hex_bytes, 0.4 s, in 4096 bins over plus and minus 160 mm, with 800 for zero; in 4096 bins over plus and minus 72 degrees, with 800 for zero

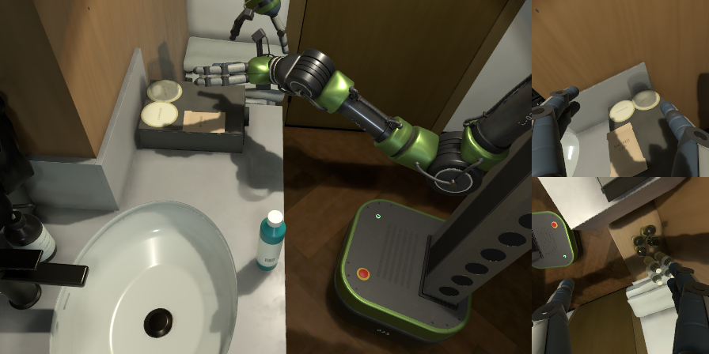R 37 639 938, 0 100 0, -93 0 37, 126, tips 0 -75 146, 12 74 147, -12 74 147. L -75 573 714, -97 20 11, 19 47 86, 113, tips 0 66 145, 12 -64 147, -12 -64 147. Camera 764, 7 80 60, 100 -8 0

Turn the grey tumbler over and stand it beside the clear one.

8028058018008008000008008008008008008008008008006C9A00A797C98045D51A8800800800800800800800800800
